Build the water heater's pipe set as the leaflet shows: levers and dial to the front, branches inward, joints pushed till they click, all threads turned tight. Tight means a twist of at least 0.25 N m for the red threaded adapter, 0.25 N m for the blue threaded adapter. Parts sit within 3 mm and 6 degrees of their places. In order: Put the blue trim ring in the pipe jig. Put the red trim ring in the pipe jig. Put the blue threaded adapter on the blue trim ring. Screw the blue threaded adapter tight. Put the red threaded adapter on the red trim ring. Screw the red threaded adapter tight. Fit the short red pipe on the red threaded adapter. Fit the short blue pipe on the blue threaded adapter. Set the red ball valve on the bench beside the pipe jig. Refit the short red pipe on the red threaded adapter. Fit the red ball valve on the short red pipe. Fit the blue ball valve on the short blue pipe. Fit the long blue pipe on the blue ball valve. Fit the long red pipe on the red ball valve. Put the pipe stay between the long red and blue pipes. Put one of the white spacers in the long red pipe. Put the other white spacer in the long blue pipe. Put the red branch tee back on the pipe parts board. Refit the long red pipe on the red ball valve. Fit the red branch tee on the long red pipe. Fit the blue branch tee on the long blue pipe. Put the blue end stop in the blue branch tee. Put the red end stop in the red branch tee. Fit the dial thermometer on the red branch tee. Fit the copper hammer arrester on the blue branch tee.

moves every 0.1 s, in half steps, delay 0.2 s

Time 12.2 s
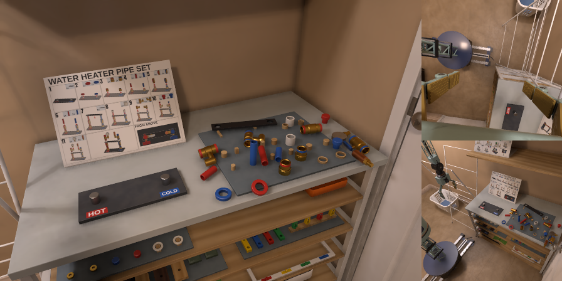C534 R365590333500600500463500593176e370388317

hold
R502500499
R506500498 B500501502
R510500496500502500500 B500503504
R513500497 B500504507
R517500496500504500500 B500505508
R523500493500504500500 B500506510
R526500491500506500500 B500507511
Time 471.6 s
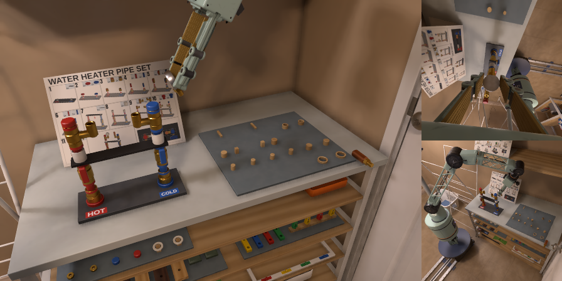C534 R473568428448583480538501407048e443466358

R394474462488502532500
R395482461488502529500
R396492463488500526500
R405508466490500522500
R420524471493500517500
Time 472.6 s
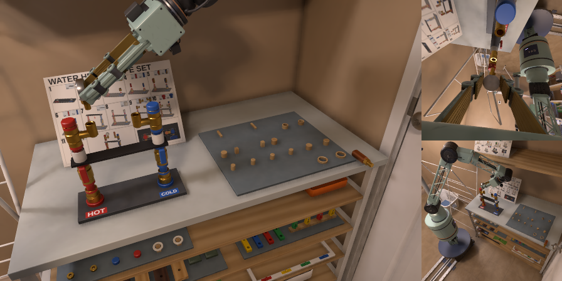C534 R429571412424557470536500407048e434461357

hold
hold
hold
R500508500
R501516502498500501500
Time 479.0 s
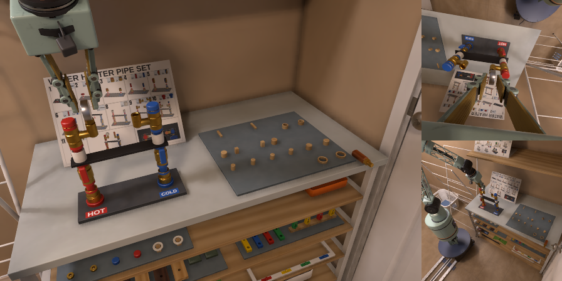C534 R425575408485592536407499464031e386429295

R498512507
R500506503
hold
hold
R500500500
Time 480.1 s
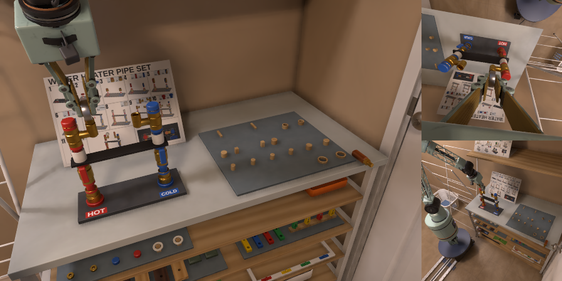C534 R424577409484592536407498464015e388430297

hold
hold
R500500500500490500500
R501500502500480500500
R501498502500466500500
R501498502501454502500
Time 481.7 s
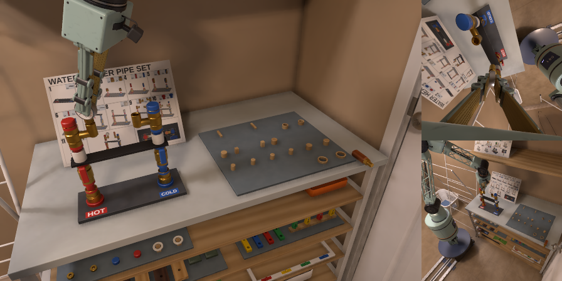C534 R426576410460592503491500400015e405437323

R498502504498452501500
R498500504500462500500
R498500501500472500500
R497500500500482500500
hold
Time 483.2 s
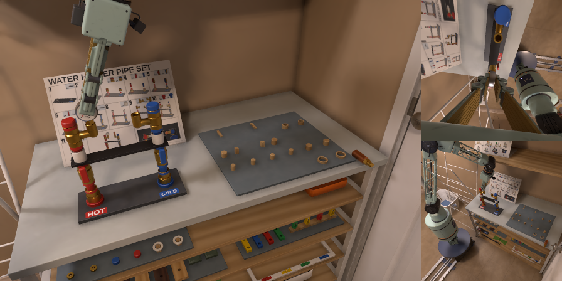C534 R426577411462592486534500406015e407441334

hold
R495512497500500500500
R496504498498500501500
R497498500
R500494500
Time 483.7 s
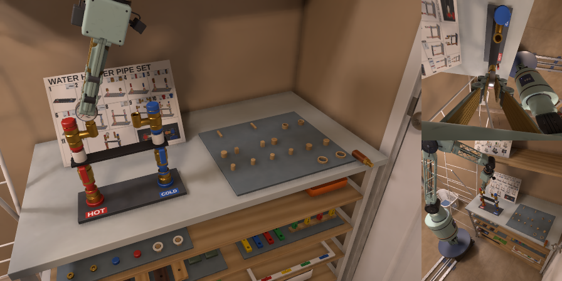C534 R425577411462592486534500406015e407441334

hold
hold
hold
R500494500498500504512
hold
hold
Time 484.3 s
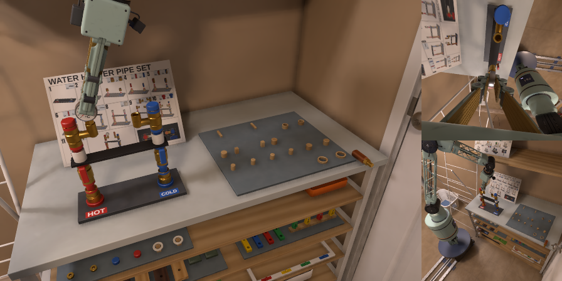C534 R425577411463592486534500406015e407441333

hold
R503500500
R507486502
R515470505500500500500
R529460509
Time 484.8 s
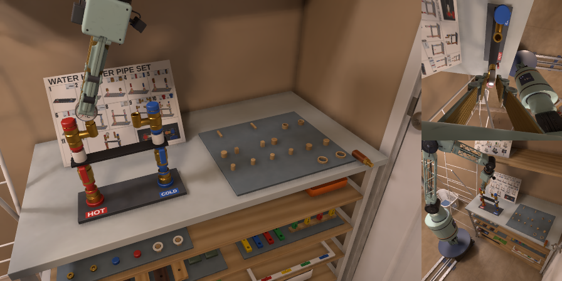C534 R426576411461591485534499406027e408441334

R545462512502500499540
R570474516500500497540
R588488519500500494540
R603504522502498490540
R608514521505498488540
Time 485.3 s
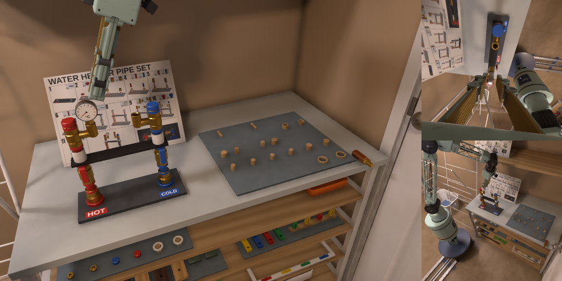C534 R438567414463592486534500406041e413443335

R609522519505500485532
R609526519506500482500
R609528519507500481500
R608532521507500481500
R609536519507500481500
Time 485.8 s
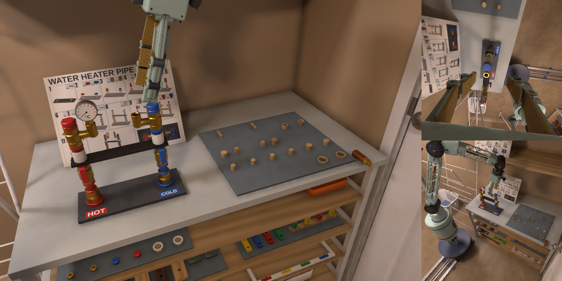C534 R466571419472595490535500406095e424449341

R606536519507500481500
R605536518507500481500
R605538518506500479500
R606540519506500479500
R605542518507500481500
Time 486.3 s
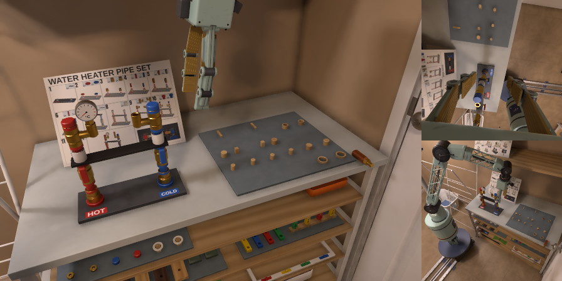C534 R493580424484599494535500406095e436456346

R604542519509500479500
R605542518509500479500
R605542520509500479500
R605546518509500479500
R604544516507500478500
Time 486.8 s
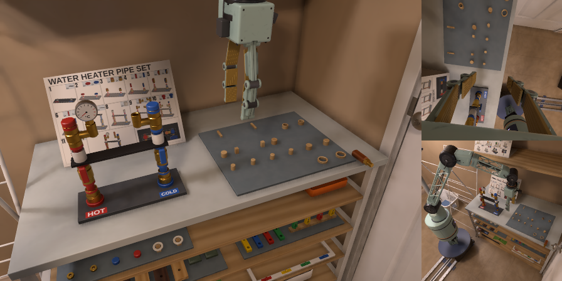C534 R523592429499600499534500406095e448464351

R602546517507500478500
R601546519507500481500
R602546517507500481500
R605548518509500479500
R601550519509500479500
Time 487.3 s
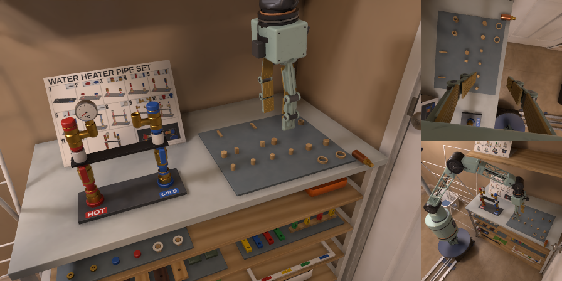C534 R547602433510599503534500406095e460475356

R602550517509500479500
R601550519509500479500
R599550517509500479500
R601552519507498478500
R601554519509500479500
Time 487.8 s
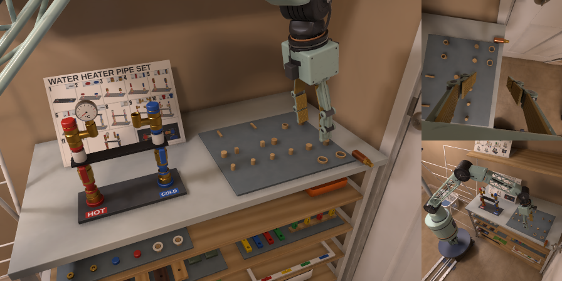C534 R574615437523597509534500406095e472489360

R598554519507500481500
R597556517507500481500
R591556517507500483500
R578552514505500488500
R563546512
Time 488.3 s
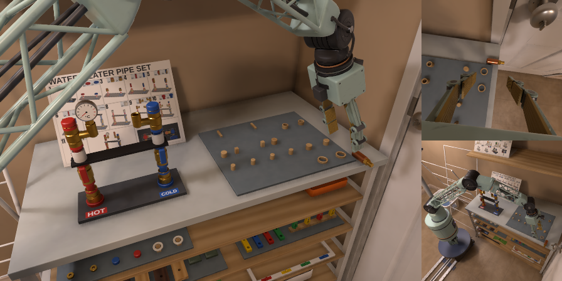C534 R599628442535593512534500406095e485506364

R540536510
R522528507
R508514503
hold
R500500500502500496500
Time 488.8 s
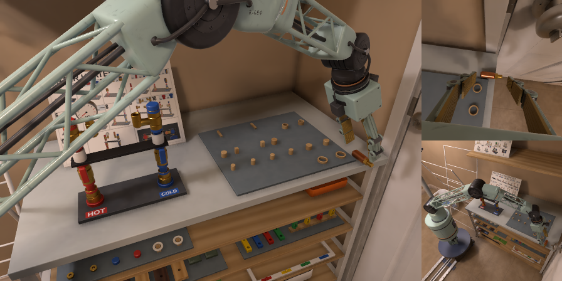C534 R611638444538592514534500406095e491518366

hold
hold
R505510503500498500500
R511522506
R515534508500498500500
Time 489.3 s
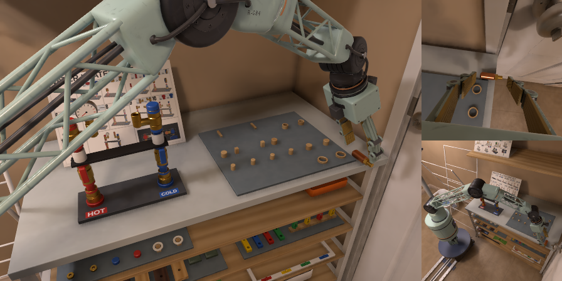C534 R611638444540591514534500406095e491517366

R515530508
R512526505
R511522504
R507516502
R504516502
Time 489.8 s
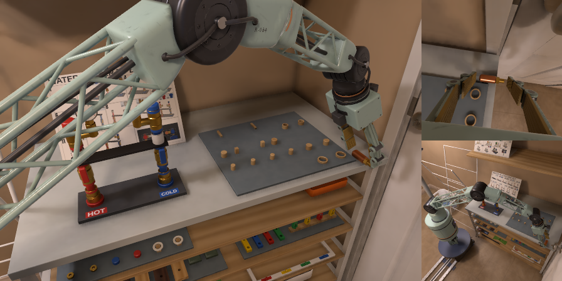C534 R615646446539591515536500407095e494525367

hold
hold
R501498502
hold
R500502500500500500473
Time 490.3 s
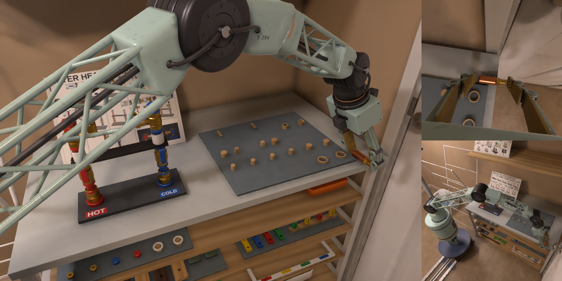C534 R615648446539591515536500407095e495526368

hold
hold
hold
hold
hold
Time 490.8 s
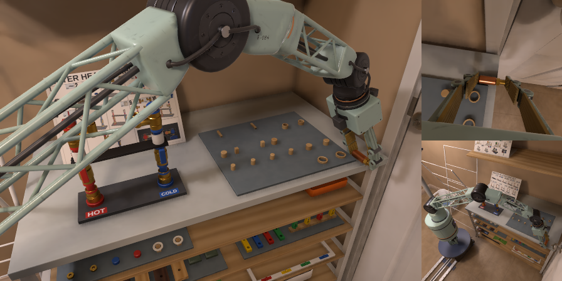C534 R615648446539591515536500407079e495526368

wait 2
R500484500
R497470500
R480460496500504500500
R462466493500510500500
R444470490500522500500
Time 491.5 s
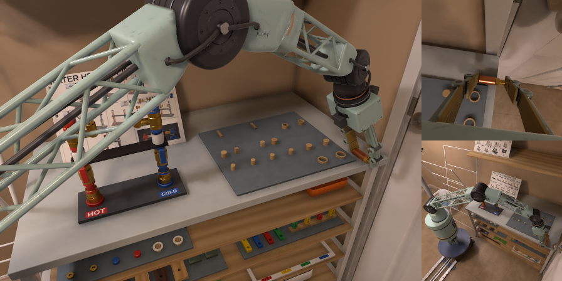C534 R615644446540591515535500406079e493522367

R431474488498534501500
R426482487497544503500
R424484486494550502500
R422488486495554504500
R416488485495558504500
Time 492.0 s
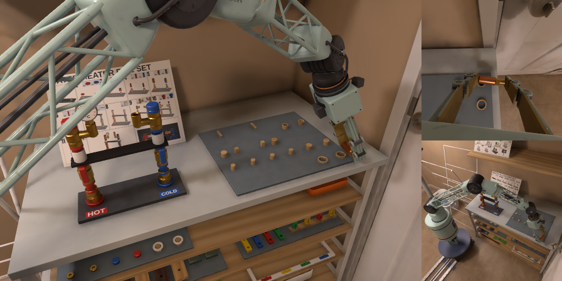C534 R599638443543590506509502400079e481508370

R412490484495560504500
R408492482494562502500
R408494482494564502500
R406494483495566504500
R405498482495566504500
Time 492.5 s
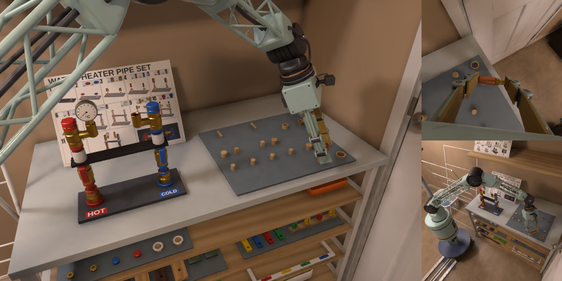C534 R576635439540590484458502409079e470503378

R403498483495564504500
R405500484495564504500
R405500484497564505500
R406502483497564505500
R406502483498564504500
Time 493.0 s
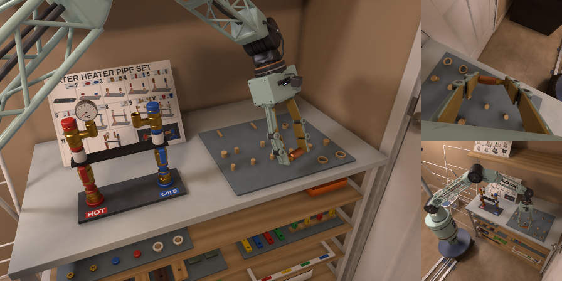C534 R551634434525591465416502446079e463503383

R406504483498566504500
R405504482498564507500
R405506482498564507500
R405508484500564506500
R405508484500566506500
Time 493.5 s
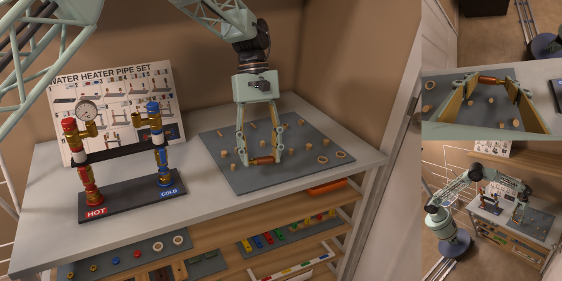C534 R524635429500591458400502505079e460501384

R408510485500564506500
R408516485500560506500
R410520485501554504500
R423524487501538504500
R441526490502522506500
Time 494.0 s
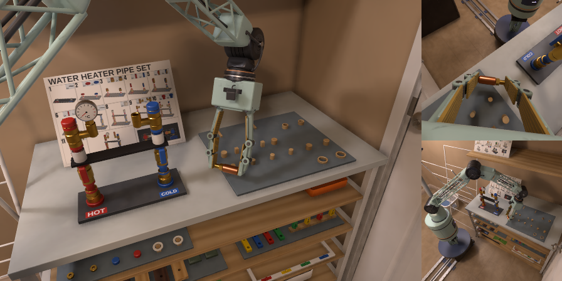C534 R500639425478591464417502555079e458495380

R466528495501512504500
R486522499
R496514501
R500506500
hold
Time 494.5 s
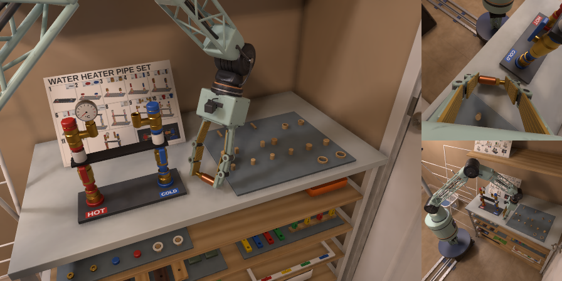C534 R492645424473591468423500564079e457494380

hold
R500506500
R500512500
R500514500
R500510500
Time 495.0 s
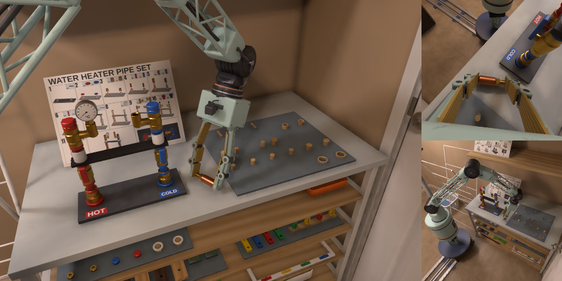C534 R492646424473591468423500564079e458495380

hold
R500502500
hold
hold
R500500500500500500512
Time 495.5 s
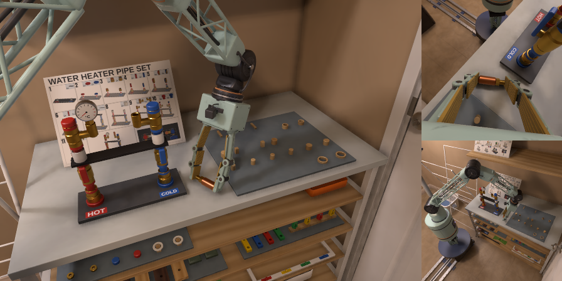C534 R492648424473591468423500564079e458496381

hold
hold
hold
R503494503
R507480508
R509470511500502503500
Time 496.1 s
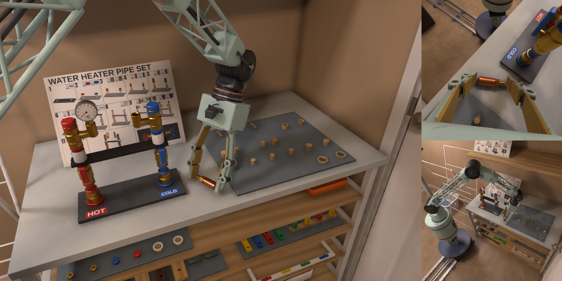C534 R492648424473591468423500564091e458496381

R509470508500510506500
R511480501498520510500
R512486495497532515500
R512492492498544523500
R512492487498552525500
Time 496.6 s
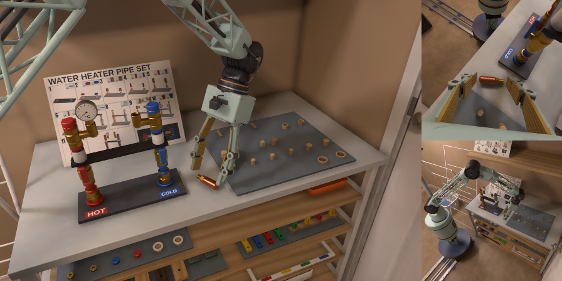C534 R494642425466589470430498571091e463497378

R514496485498554528500
R514496483499556530500
R516500481499558530460
R513498481501558528460
R513502484501556528460
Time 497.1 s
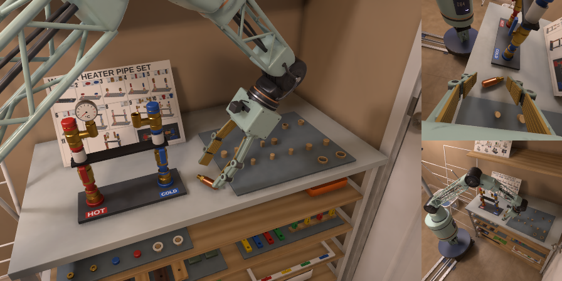C534 R498640422437577493476488596090e480503366

R514500483501556528462
R514502483498556528500
R513502481498556528500
R514504483499556527500
R511506482501552526500
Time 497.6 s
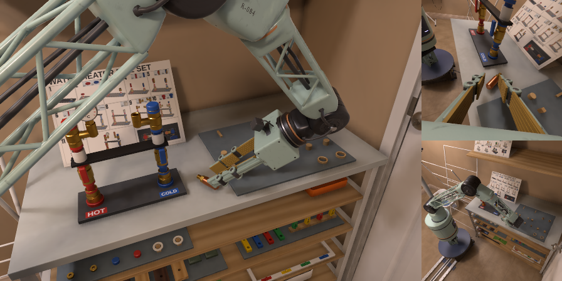C534 R501640418425562524522490597040e494505351

R508508485500546521500
R504510489499538517500
R498510494499528511500
R493512504500516506500
R491508505500506503500
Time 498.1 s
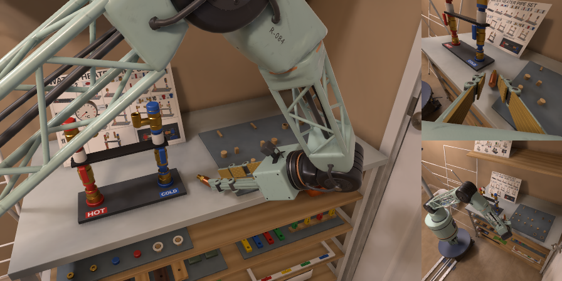C534 R502642414431548555562499579040e500505338

R495504504
hold
hold
R492506509
R486512520
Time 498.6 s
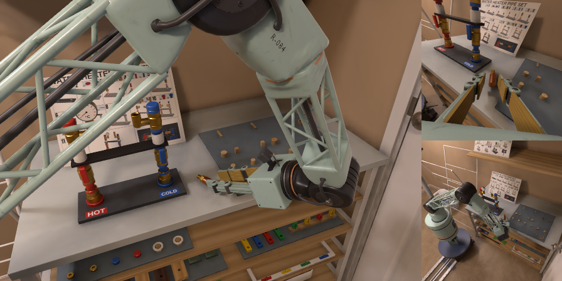C534 R501643415432547557564500577040e500505339

R480518525497500500500
R480516523
R480514520
R483512514
R488510510
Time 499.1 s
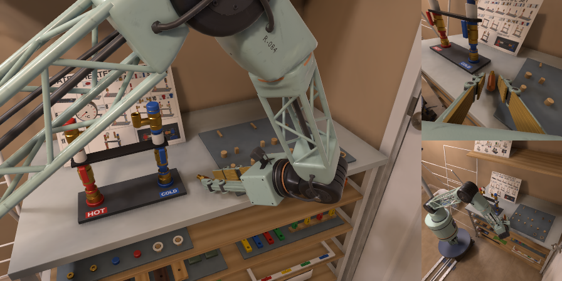C534 R497647421432547556564501577040e499507344

R491506508
hold
hold
R500500500500500500472
hold
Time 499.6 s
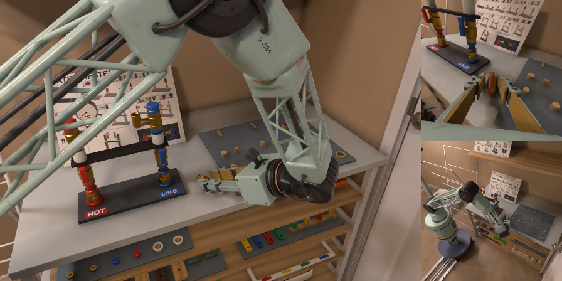C534 R495648422432547556564501577040e498508345

hold
hold
hold
hold
hold
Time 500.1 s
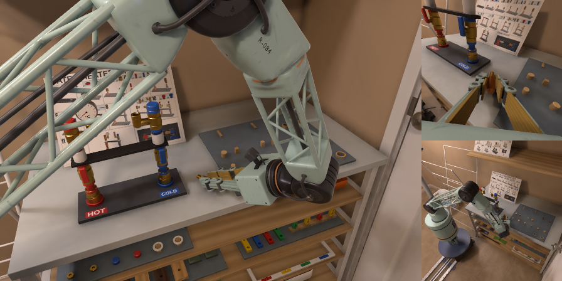C534 R495648422432547556564501577023e498508345

hold
R499484498
R499466496502500499500
R497446481499496493500
R494438466497492484500
R489430454495486473500
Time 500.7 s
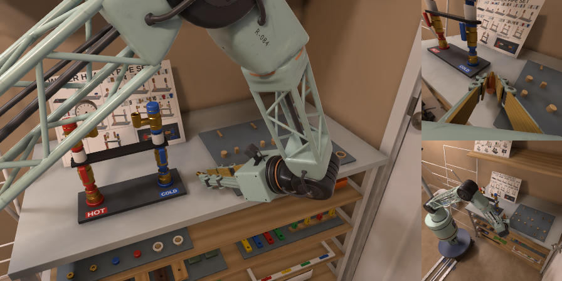C534 R494642421433549556564499577023e495502343

R487430451491480463500
R485430452489476459500
R481430456489474457500
R478430459490474458500
R473428463489476459500
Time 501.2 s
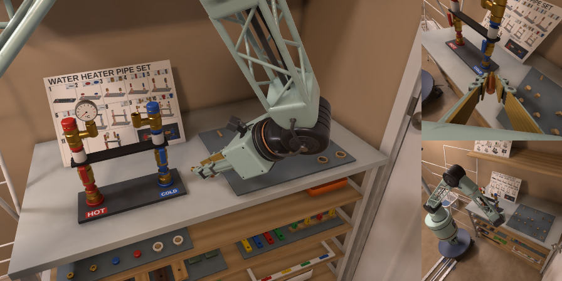C534 R490623408446573542546484587023e473474334

R473430468489478459500
R468430472489478459500
R463428479490478458500
R459426486490476458500
R454424492489476457500
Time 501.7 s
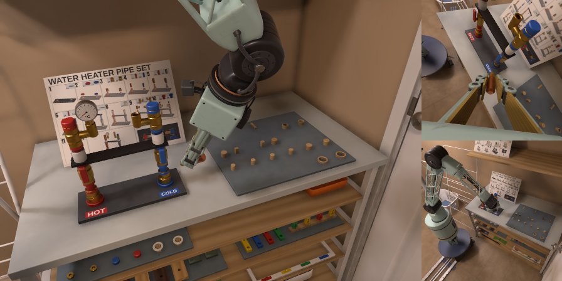C534 R483607400467590530525477594023e441450325

R450424501488476455500
R446424507489476454500
R445430516492478457500
R446438523493478461500
R450446528493480464500
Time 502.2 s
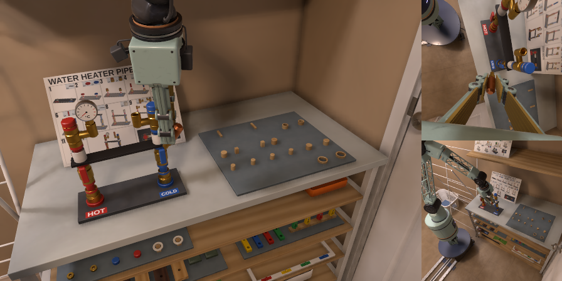C534 R468586401505598518493482598023e406435313

R451452529494480466500
R454456532495482467500
R452462536494482468500
R450466540495482470500
R451472545496484471500
